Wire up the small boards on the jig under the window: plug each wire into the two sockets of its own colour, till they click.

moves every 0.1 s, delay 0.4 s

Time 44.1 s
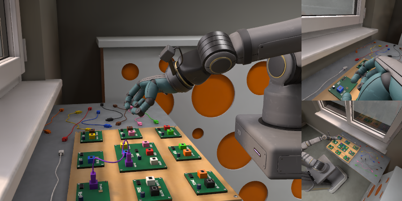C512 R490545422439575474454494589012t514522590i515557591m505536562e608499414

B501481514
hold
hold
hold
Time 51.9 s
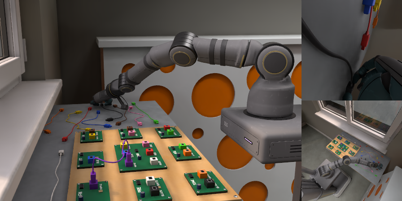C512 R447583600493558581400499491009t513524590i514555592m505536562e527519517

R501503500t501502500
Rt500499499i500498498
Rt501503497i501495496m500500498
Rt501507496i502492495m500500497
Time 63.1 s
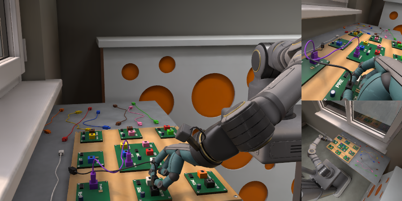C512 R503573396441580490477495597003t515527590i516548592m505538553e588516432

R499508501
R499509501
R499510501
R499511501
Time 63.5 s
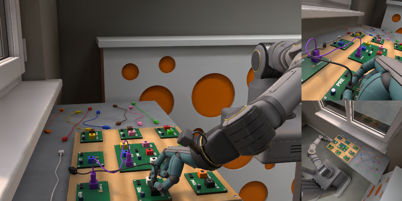C512 R502575396441580491474493596003t515527590i516548592m505537553e589517432

R499512501
hold
hold
hold
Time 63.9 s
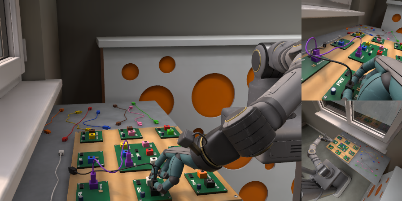C512 R502575396441580490474493596003t516528590i516549592m505537553e589517432

R499504500t500515493i502485491
R500499499500500500500t500505498i501494498
R500498499t500499500i499500500
Rt500498500i500501500
R500498500t500497500i500502500
R501498500i500502500
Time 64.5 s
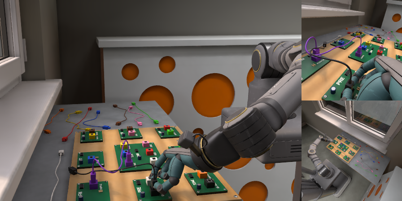C512 R503575396441580490474493596003t517528589i516549591m505537553e588518432

R502494501t500499500
R505489502
R509482503t500501500i500500499
R511477503
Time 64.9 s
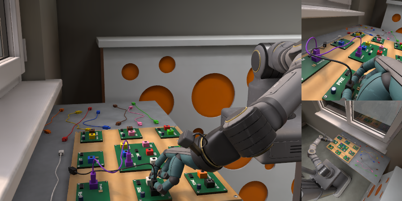C512 R503575396441580490474493596006t517526589i516551592m505537553e589517432

R512475503
R511477503t499500500i499501500m500499504
R508484502t498499501m500500505
Rm500500505
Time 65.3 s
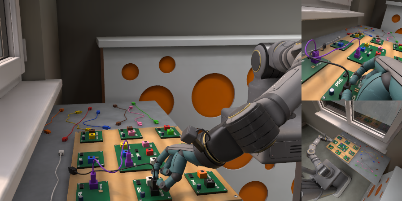C512 R504572396441580490474493596007t517525589i516553592m505537553e591516432

R501496501m500500505
Rm500500505
Rm500500504
hold
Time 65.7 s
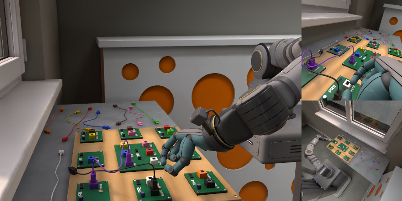C512 R507566397441580490474493596006t516526589i515553591m505537556e594511433

R499498501t499497500i499503500
R499492501
R499482501
R500469501e503489503
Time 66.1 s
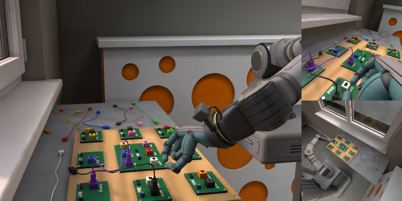C512 R508565397441580490474493596007t515525590i515553591m506537562e595510433

R500459501499500500500
R500457501
R499460501
R499469501
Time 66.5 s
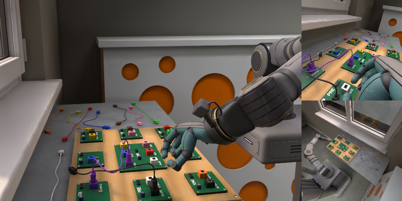C512 R508562397441580490474493596011t514522590i514556591m506537562e595509434

R499476501
R499485500
hold
hold
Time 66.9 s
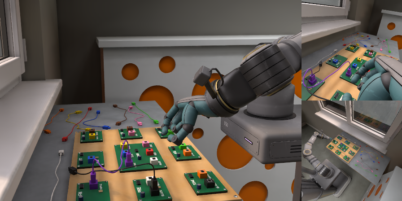C512 R508550397441580490474493596012t514522590i514556591m506537562e596504435

R499499501
hold
hold
B500496500
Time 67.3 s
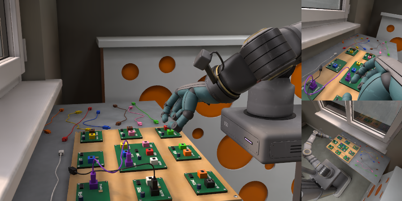C512 R508545397441580490474493596012t514522590i514556591m506537562e595502436

B501483501
B502468503
B502459504
B502463503
B501478501
hold
